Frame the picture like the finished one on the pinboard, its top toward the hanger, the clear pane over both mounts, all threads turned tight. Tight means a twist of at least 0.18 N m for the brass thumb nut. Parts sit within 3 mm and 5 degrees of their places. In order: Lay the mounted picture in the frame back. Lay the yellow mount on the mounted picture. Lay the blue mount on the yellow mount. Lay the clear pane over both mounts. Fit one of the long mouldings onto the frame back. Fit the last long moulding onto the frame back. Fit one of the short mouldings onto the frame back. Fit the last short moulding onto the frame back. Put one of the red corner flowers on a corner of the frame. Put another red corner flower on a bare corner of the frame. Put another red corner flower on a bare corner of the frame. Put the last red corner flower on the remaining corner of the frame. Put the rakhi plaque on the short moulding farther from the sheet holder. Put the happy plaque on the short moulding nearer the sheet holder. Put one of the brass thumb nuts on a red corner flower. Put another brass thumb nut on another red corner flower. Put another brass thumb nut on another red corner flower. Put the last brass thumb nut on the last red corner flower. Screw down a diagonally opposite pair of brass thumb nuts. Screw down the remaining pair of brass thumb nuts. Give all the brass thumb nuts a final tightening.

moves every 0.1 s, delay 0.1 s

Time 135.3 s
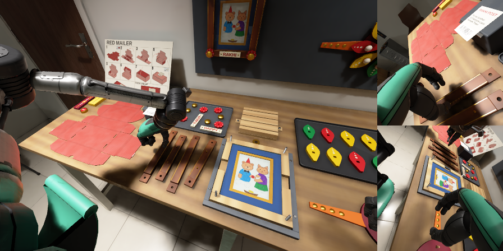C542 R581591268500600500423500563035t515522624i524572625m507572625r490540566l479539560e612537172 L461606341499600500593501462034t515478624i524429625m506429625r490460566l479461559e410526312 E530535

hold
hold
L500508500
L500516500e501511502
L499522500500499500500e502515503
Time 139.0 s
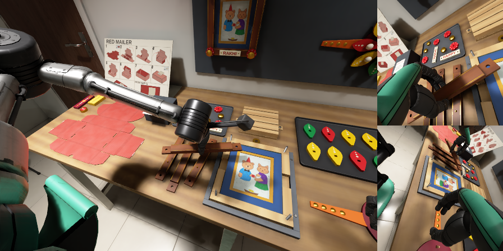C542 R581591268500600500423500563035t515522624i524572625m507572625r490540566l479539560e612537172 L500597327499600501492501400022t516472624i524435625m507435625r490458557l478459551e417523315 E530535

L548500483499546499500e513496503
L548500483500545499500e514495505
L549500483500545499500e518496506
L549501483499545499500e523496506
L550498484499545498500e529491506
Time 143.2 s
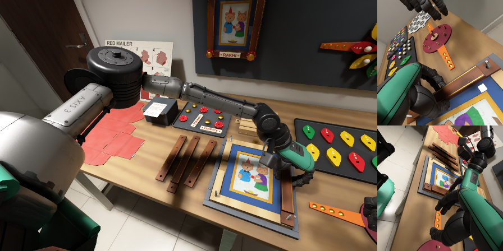C542 R581592268500600500423500563035t515522624i524572625m507572625r490540566l479539560e612537172 L558612307501600501407501536026t515475625i524434625m506434626r490457556l478458550e458535322 E530535

L497472501t500502500i500497500m500497500
L481468507t500504500i500496500m500496500r500502504l500502503e476484502
L462473512t500503500r500501503l500501503e460486502
L446483519r500502507l501502506e446494500
L439493521l501501503e441501496
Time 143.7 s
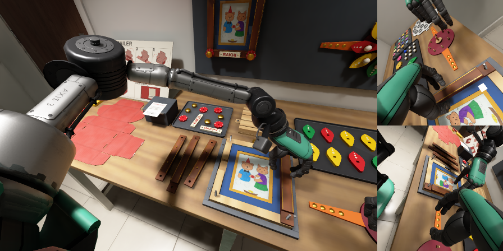C542 R581591268499600500423500563035t515522624i524572625m507572625r490540566l479539560e612537172 L551601309501600501407501536034t515478624i524429625m506429626r490458559l478459553e448529322 E530535

L436499522499501501500r500500504e440505491
L435501522r500500502l500500502e441507486
L435500522t500499500r500500502e442507481
L434501521e445509477
L435500522r500500502l500500502e450509474
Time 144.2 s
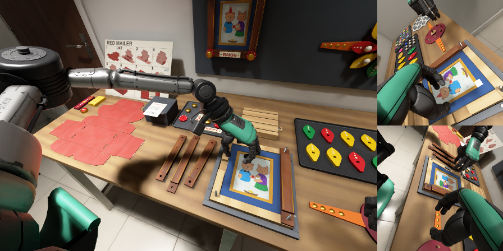C542 R581591268499600500423500563035t515522624i524572625m507572625r490540566l479539560e612537172 L517599321501600501407501537034t515478624i524429625m506429626r490459565l478460558e413532315 E530535

L435500523e454509471
L436501522e459507470
L441505520499501501500l501500501
L459515513
L479523507
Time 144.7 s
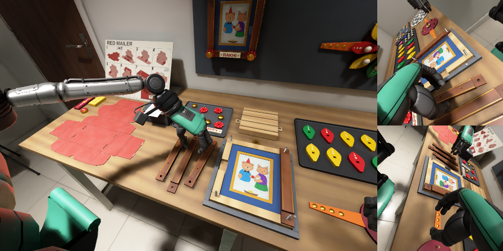C542 R581592268500600500423500563035t515522624i524572625m507572625r490540566l479539560e612537173 L490599330502600500407501537034t515477624i524429625m506429626r490459566l478461559e397535303 E530535

L493519503
L499509501
hold
hold
hold
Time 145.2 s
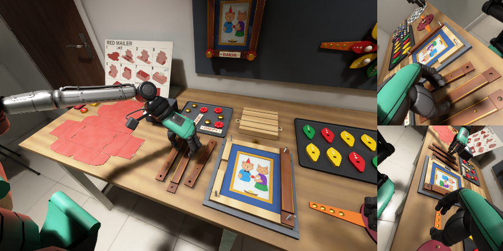C542 R581592268500600500423500563035t515522624i524572625m507572625r490540566l479539560e612537172 L484606332501600499407501538034t515477624i524429625m506429626r490459566l479461560e395537302 E530535

L500508499
L500517499
L500523499500499501500
L500522499
L500518499
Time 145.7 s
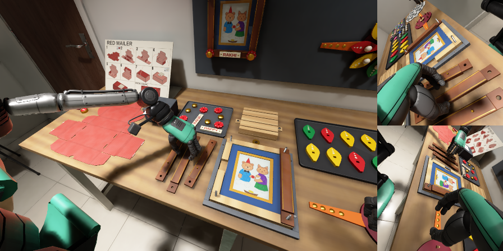C542 R581592268500600500423500563035t515522624i524572625m507572625r490540566l479539560e612537172 L484613332500600499407500537034t515477624i524429625m506429626r490459566l479461560e396538303 E530535

L499513499
L500506500
hold
hold
Lt500497500i500503500m500503500
L500500500t500495500i500505500m500505500
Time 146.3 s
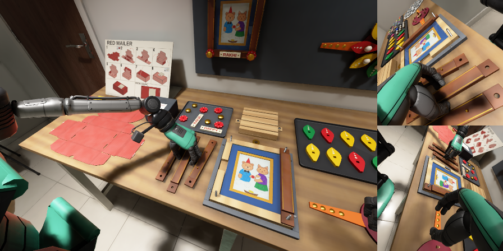C542 R581591268500600500423500563035t515522624i524572625m507572625r490540566l479539560e612537172 L484617332500600499407500537033t515477624i524429625m506429626r490459566l479461560e397539304 E530535

Lt500495500i500505500m500506500
Lt500495500i500505500m500506500
Lt500500499i500503500m500500499
Lt501489497i499505498m500505497r500500498l500500499
Lt502478493i498509497m500510496r500500497l500500497
Lt503470490i498512496m500513495
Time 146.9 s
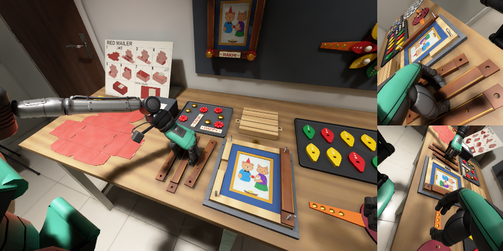C542 R581592268500600500423500563035t515522624i524572625m507572625r490540566l479539560e612537172 L484617332500600499407500537024t515474624i524435625m506434625r490459565l479461559e397539304 E530535

L500497500i498513496r500500497l501500497
L500487500t502473490m499513495r500500497
L500474500l501499498
L502461499r500500497l500500498
L506455497
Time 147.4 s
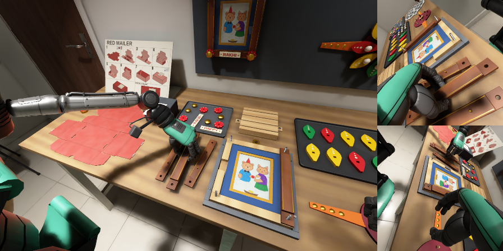C542 R581591268500600500423500563035t515522624i524572625m507572625r490540566l479539560e612537172 L484611332500600500407500537022t515472624i523434625m506435625r490459561l479460555e396538303 E530535

L523464493m500514494r500500497l500500498e507490507
L541478489e521489519
L553491485e531490526
L556498484r500499498l500499498e537493527
L552501485e537494524
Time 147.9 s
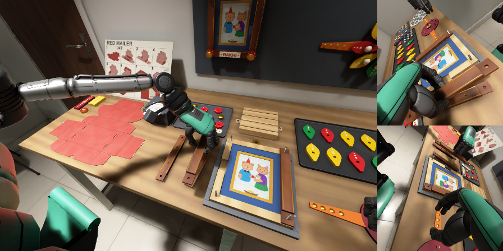C542 R581592268500600500423500563035t515522624i524572625m507572625r490540566l479539560e612537172 L501598327499600500407500537022t515472624i523434625m506435625r490460558l479460553e402534308 E530535

L546503487e535495520
L529510492r499499499l500499499
L513516496
L502513499
hold
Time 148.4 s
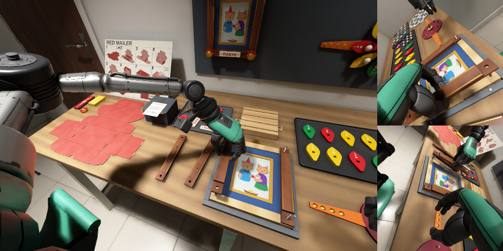C542 R581591268500600500423500563035t515522624i524572625m507572625r490540566l479539560e612537172 L516602322499600499407500537022t515472624i523434625m506435625r490458556l478458551e416533316 E530535

hold
hold
hold
L499503500500501499500
L498505500500501498500
L498506501
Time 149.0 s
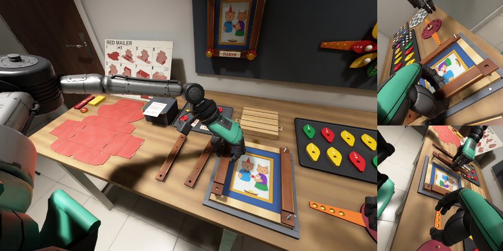C542 R581591268500600500423500563035t515522624i524572625m507572625r490540566l479539560e612537172 L516603322500600500407500537022t515472624i523434625m506435625r490458556l478458551e416533316 E530535

L500504500
L500504500
L500503499
L500502500
hold
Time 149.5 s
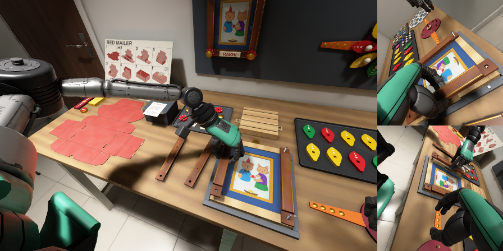C542 R581591268500600500423500563035t515522624i524572625m507572625r490540566l479539560e612537172 L516606322501600499407502538022t515472624i523434625m506435625r490458556l478458551e416535316 E530535

hold
hold
L500504500
L499509500
L499511501
L499510501
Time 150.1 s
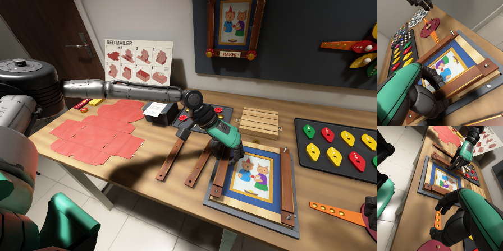C542 R581591268500600500423500563035t515522624i524572625m507572625r490540566l479539560e612537172 L516608322502600500407502538022t515472624i523434625m506435625r490458556l478458551e417536316 E530535

L499509500
L499508500
hold
hold
hold
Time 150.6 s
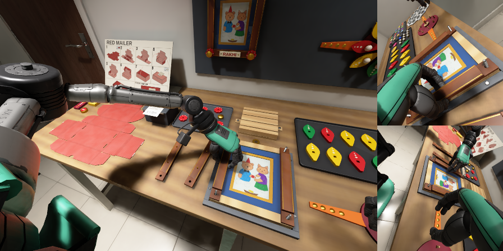C542 R581591268500600500423500563035t515522624i524572625m507572625r490540566l479539560e612537172 L516612323502600499407502538022t515471624i523434625m506434625r490458556l478458551e417537317 E530535

Lt501487496i500507498m499507497
Lt500501500i500501500m500501500
L500499500i500499500m500499500
L499496500t500501500i499499500m500499500
L499486500t500501500i500498500m500498500e498493499
L497475501t500502500i500498500m500498500e494489497
L485468505t500505500i500496500m500496500r500500503l500501503e482489491
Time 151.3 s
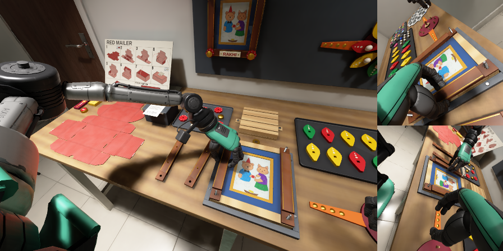C542 R581591268500600500423500563035t515522624i524572625m507572625r490540566l479539560e612537172 L516609323502600500407502538028t515474624i523431626m506431626r490458556l478458551e417536316 E530535

L470470509t500504500i500498500m500497500r500501504e472494485
L454481515r500502507l501502506e462499478
L445492518l500501503e462504475
L440500519r500500504l500500503e463506472
L440500519500500501500r500500502l500500502
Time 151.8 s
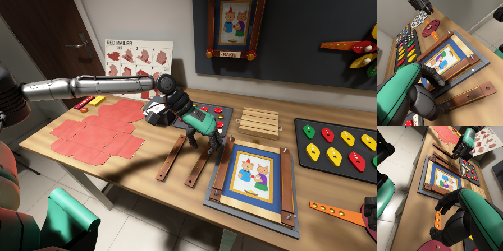C542 R581591268500600500423500563035t515522624i524572625m507572625r490540566l479539560e612537172 L497599329502600500407502538035t515478624i524429626m506428626r490460563l478460556e403534308 E530535

L442502519r500500502
L447506517500500502500r500500502
L465515511l501500501
L483522505
L496518502
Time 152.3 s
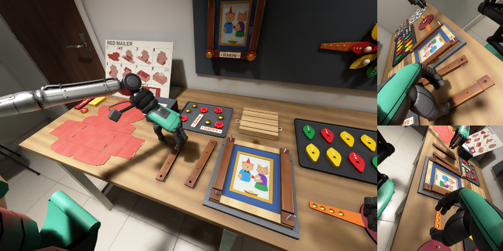C542 R581592268500600500423500563035t515522624i524572625m507572625r490540566l479539560e612537173 L473604337501600500407501538035t515478624i524429626m506428626r490460566l479460559e390538297 E530535

L500507501l500501501
hold
hold
hold
L500508499
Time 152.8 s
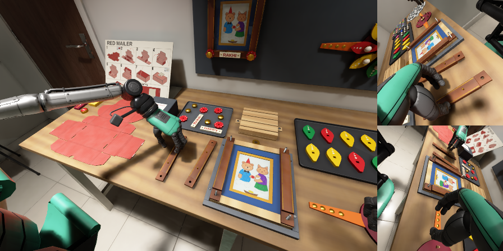C542 R581592268500600500423500563035t515522624i524572625m507572625r490540566l479539560e612537173 L473606337500600500407500538035t515478624i524429626m506428626r490460566l478461559e390538297 E530535

L500517498
L500523498
L500521499
L500518500
L500513500
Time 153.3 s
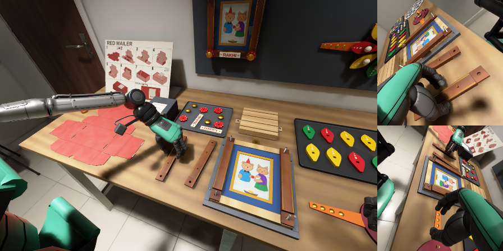C542 R581592268500600500423500563035t515522624i524572625m507572625r490540566l479539560e612537172 L473615336500600500407500538035t515478624i524429626m506428626r490460566l478461559e392539298 E530535

L500507500
hold
hold
hold
Lt500496501i500505500m500506500
hold
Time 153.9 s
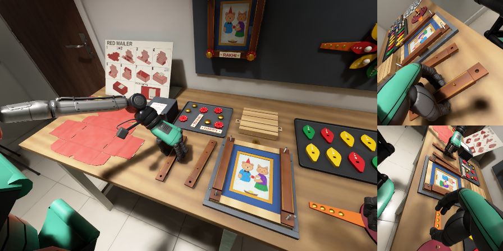C542 R581592268500600500423500563035t515522624i524572625m507572625r490540566l479539560e612537172 L473617336500600500407500538034t515478624i524429626m506428626r490460566l478461559e392539299 E530535

Lt500495500i500506500m500506500
Lt500493500i500506500m500506500
Lt500498500i500506500m500506500
Lt500492498i500503499m500503498
Lt501481494i499507497m500507496r500500497l501499498
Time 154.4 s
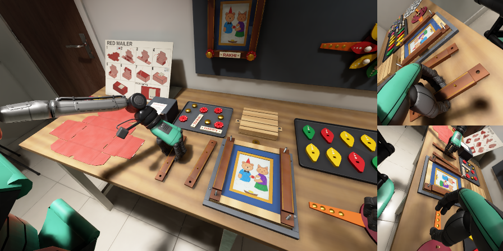C542 R581592268500600500423500563035t515522624i524572625m507572625r490540566l479539560e612537173 L473617336500600500407500538025t515476625i524436626m506436626r490460566l478461559e392539299 E530535

Lt503470489i498511495m499511494
L500493500t503470489i498513495m499513494r500500497l501499497
L500479500i498515495m499515494r500500497
L502464499500501500500l500500498
L504453496500503500500r500500497l500500498
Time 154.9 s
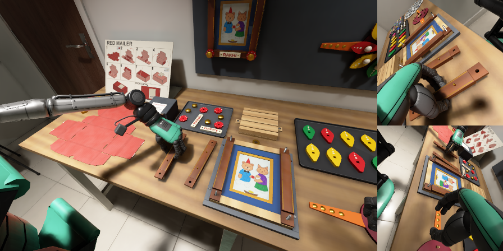C542 R581592268500600500423500563035t515522624i524572625m507572625r490540566l479539560e612537172 L473612336500600500407500538022t515472624i524435625m506435625r490460562l479460556e392539298 E530535

L514457487500511500500l500500498
L529472474500524500500r500499497l500499498e517491519
L542489464500534500500
L548496460500539500500r500499497l500499498
L549500459499539500500
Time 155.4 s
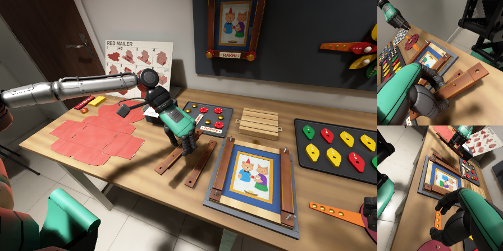C542 R581592268500600500423500563035t515522624i524572625m507572625r490540566l479539560e612537173 L485598326501600501426500567022t515472624i524435625m506435625r490459559l478459553e396535303 E530535

L548500458499539500500e558493536
L547500458500539500500r500499499l500499499e565493532
L547499458500540500500e568495526
L548499458500539500500e574499520
L548499459500539500500r500499499e579500512
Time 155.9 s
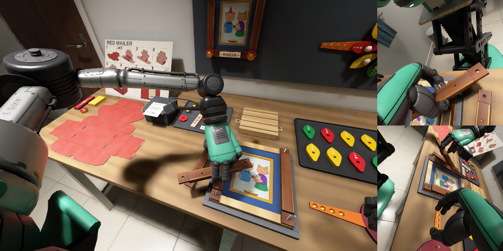C542 R581592268500600500423500563035t515522624i524572625m507572625r490540566l479539560e612537172 L509598305500600500486500599022t515472624i524435625m506435625r490458556l478458551e425533319 E530535

L544503461500536500500e575504505
L538506467499531499500e565505498
L525513477499521500500e548507495
L513517489500511499500
L503517497
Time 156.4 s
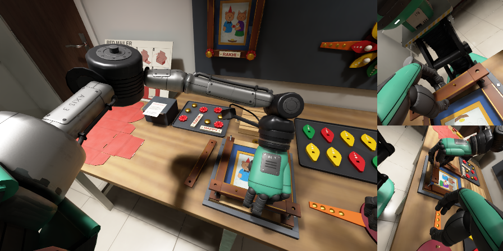C542 R581592268500600500423500563035t515522624i524572625m507572625r490540566l479539560e612537173 L527602289499600499537501593022t515472624i524435625m506435625r490457556l478458551e461535321 E530535

hold
hold
hold
hold
L499502501
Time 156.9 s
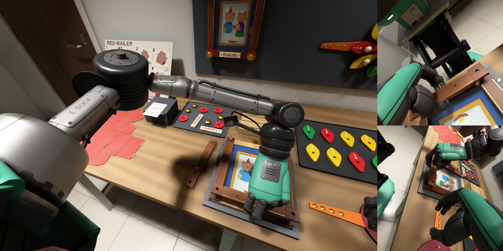C542 R581592268500600500423500563035t515522624i524572625m507572625r490540566l479539560e612537172 L527605289500600499537500593022t515472624i524435625m506435625r490457556l478458551e461536321 E530535

L498505501499499499500
L499507501
L500505500
L500504500
L500503500
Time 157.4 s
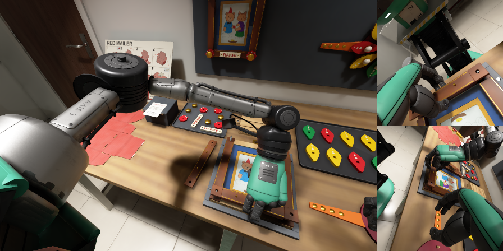C542 R581592268500600500423500563035t515522624i524572625m507572625r490540566l479539560e612537172 L527608289501600499537501593022t515472624i524435625m506435625r490457556l478458551e460538321 E530535

L500502500
L500501500
hold
hold
hold
L499504499
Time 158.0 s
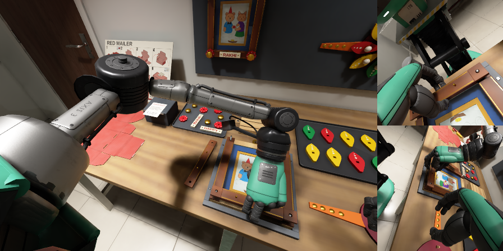C542 R581592268500600500423500563035t515522624i524572625m507572625r490540566l479539560e612537172 L527608290501600499536501593022t515472624i524435625m506435625r490457556l478458551e461538321 E530535

L499508499500500501500t504472490
L499510499
L500509499
hold
hold
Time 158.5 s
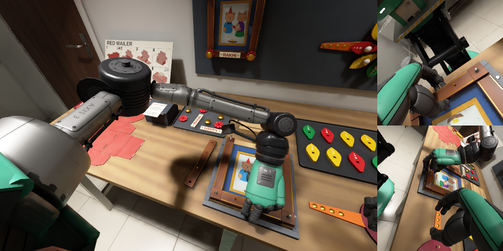C542 R581592268500600500423500563035t515522624i524572625m507572625r490540566l479539560e612537172 L527612289500600499536501593022t515473624i524436625m506435625r490457556l478458551e461540321 E530535

L499500500
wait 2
Lt502485496i499508498m499508497
L500499500t500499500i500501500m500501500
Lt500501500i500499500m500499500
L500496500t500501500i500498500m500498500
L500486500t500501500i500498500m500498500e498491501
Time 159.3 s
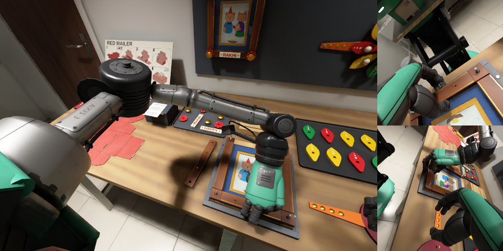C542 R581592268500600500423500563035t515522624i524572625m507572625r490540566l479539560e612537172 L527612289500600499537501593026t515475625i524434625m506434626r490457556l478458551e461541321 E530535

L499475502500498500500t500502500i500497500m500497500e494485502
L492469512500488500500t500504500i500496500m500495500r500500503l501502502e477483504
L483470523500476500500t500503500r500501504l500501503e458486505
L475480535500465500500t500501500r500502507l501502505e442490503
L471493540500459500500l500501503e435496498
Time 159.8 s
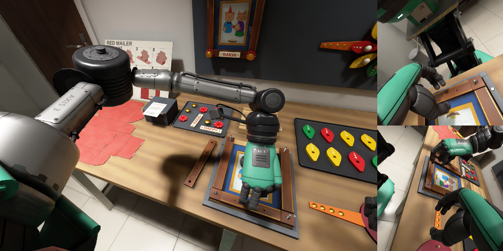C542 R581591268499600500423500563035t515522624i524572625m507572625r490540566l479539560e612537172 L521599297501600499509501600035t515478625i524429625m506428626r490459560l478459554e446533323 E530535

L470499543500457500500i499499500r500500504e436499493
L470500543500456500500r500500502l500500502e439500488
L470500543500456501500r500500502e443499484
L470500543500456501500
L471501542500458500500r500500502l500500502
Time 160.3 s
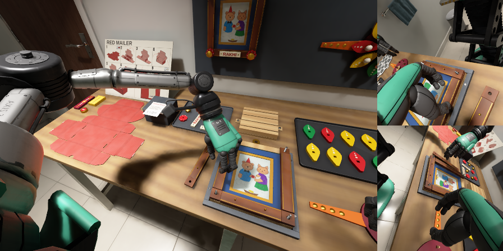C542 R581591268499600500423500563035t515522624i524572625m507572625r490540566l479539560e612537172 L508599316500600499444501583035t515478625i523428625m506428626r490459565l478460558e422533318 E530535

L473505537500462500500
L482514525501474500500
L492522512501488500500l501501501
L498518503
L500508500500500501500
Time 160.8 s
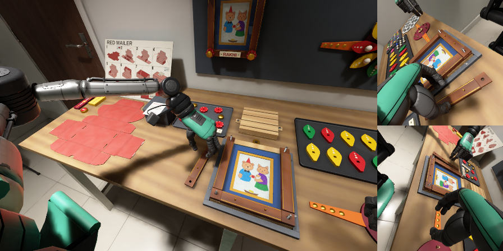C542 R581591268500600500423500563035t515522624i524572625m507572625r490540566l479539560e612537172 L499605329501600500413501549035t515478625i523428625m506428626r490459566l479461560e406535311 E530535

hold
hold
hold
L501508499
L501516499e505501503
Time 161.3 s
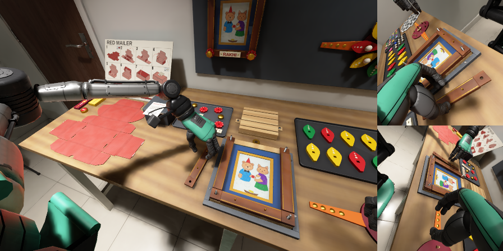C542 R581591268500600500423500563035t515522624i524572625m507572625r490540566l479539560e612537172 L499606329500600500413500549035t515478625i523428625m506428626r490459566l479461560e406536311 E530535

L501522499
L500521500
L500518499
L500513500
hold
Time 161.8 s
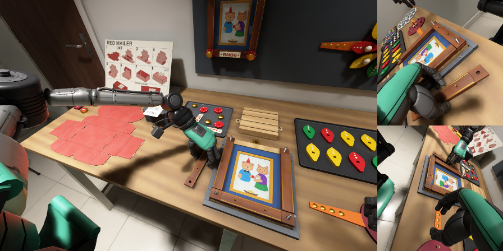C542 R581591268500600500423500563035t515522624i524572625m507572625r490540566l479539560e612537172 L499616329500600500413500549035t515478625i523428625m506428626r490459566l479461560e409538312 E530535

hold
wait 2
L500500500500499500500
Lt500494500i500505500m500506500
hold
Lt500494500i500505500m500506500
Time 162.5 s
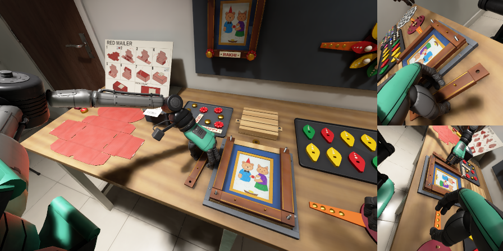C542 R581591268500600500423500563035t515522624i524572625m507572625r490540566l479539560e612537172 L499617329500600500412500548033t515477625i523429626m506429626r490459566l479461560e409539312 E530535

Lt500497500i500506500
Lt500498499i500501500m500502499
Lt501487496i500505498m500506497r500500498l500500499
Lt502476492i499509496m499511495r500500497l500500497
Lt503470489i498514495m499514494l501500497
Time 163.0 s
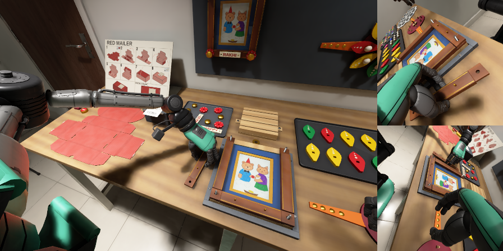C542 R581591268500600500423500563035t515522624i524572625m507572625r490540566l479539560e612537172 L499617329500600500412500548025t515473625i524434626m506434626r490459566l479461560e409539312 E530535

L500493500r500500497
L500481499t503472490r500500497l501499497
L501466500500499500500
L503455501500497500500r500500497l500500498e492486495
L512457502500488500500r499500497l500500498e496484497
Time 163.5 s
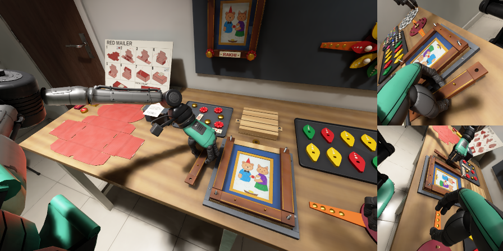C542 R581591268500600500423500563035t515522624i524572625m507572625r490540566l479539560e612537172 L499608329500600500412500548023t515471624i523434625m506434625r491459561l479460555e406535311 E530535

L526471506500474500500
L536487507500464500500t502473490r500499497l500499498
L539495508500461500500
L538498508500462499500
L537500508501463499500r499499499l500499499
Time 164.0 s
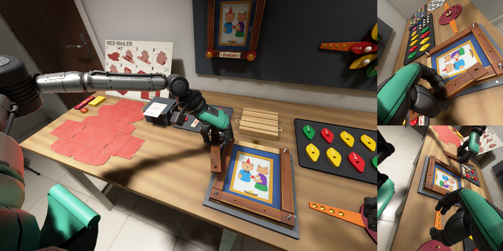C542 R581592268500600500423500563035t515522624i524572625m507572625r490540566l479539560e612537172 L513598332499600500400499500023t515471624i523434625m506434625r490459557l479460552e412529314 E530535

L536500507501464499500e531502514
L538500508501462500500e538509516
L540501509501459500500r500499499e547507516
L543500510501457500500e559500514
L544499509501457499500e565499510
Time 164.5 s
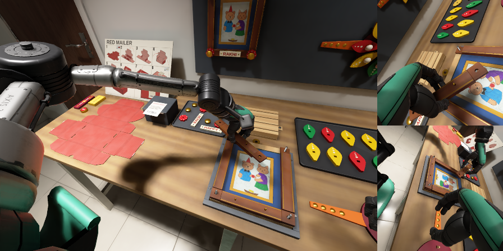C542 R581591268500600500423500563035t515522624i524572625m507572625r490540566l479539560e612537172 L530598336499600500417499444022t515471624i523434625m506434625r490458556l478459551e427530320 E530535

L538504507501461499500
L531509506501468500500
L519515505501480500500
L508518502501491500500
L500515500
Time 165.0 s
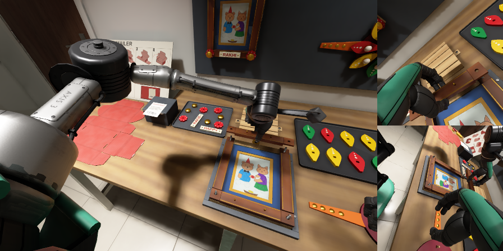C542 R581592268500600500423500563035t515522624i524572625m507572625r490540566l479539560e612537172 L547601340500600500462500408022t515471624i523434625m506434625r490457556l478459551e453532322 E530535

hold
L500501500
hold
hold
L500502500500501501500
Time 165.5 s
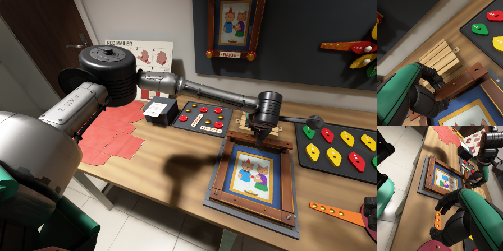C542 R581592268500600500423500563035t515522624i524572625m507572625r490540566l479539560e612537172 L547605340500600501464501407022t515471624i523434625m506434625r490457556l478459551e455534322 E530535

L500504500
L501505500
L500504500500501500500
L500504500
L499504500
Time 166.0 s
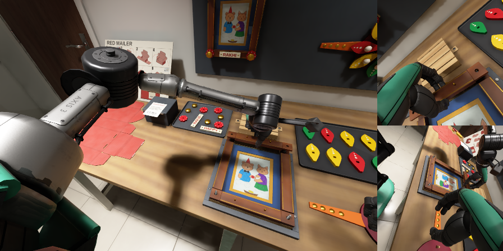C542 R581592268500600500423500563035t515522624i524572625m507572625r490540566l479539560e612537172 L547607340499600501462501407022t515471624i523434625m506434625r490457556l478459551e456535322 E530535

hold
hold
hold
L500504500e502499500
L500508501e503501500
L500511501e502503500
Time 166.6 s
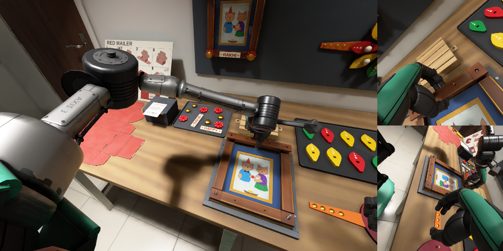C542 R581592268500600500423500563035t515522624i524572625m507572625r490540566l479539560e612537172 L547608340499600501462501407022t515471624i523434625m506434625r490457556l478459551e456536322 E530535

L500508501
L500505500
L500502500
hold
hold
